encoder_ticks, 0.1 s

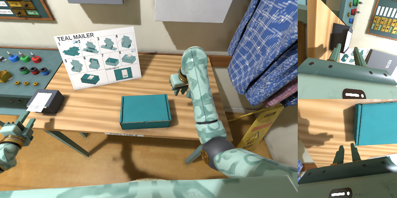R joints 29 -5 -9 96 59 -148 59, 490 -161 965, 16 2 -99, -18 98 -1, 22. L joints 55 70 -122 82 -45 -69 91, 432 532 893, 96 13 -24, 25 -3 97, 40. Torso joints 429. Base. Camera 109 -3 1456, 58 -3 -82, -5 -100 0
2377,1991,1945,3141,2717,363,2723,22,2669,2840,659,2986,1535,1257,3087,40,429,0,0,2048

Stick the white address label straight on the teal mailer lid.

2375,1990,1946,3144,2717,361,2723,22,2671,2786,673,2895,1527,1305,3108,40,429,0,0,2048
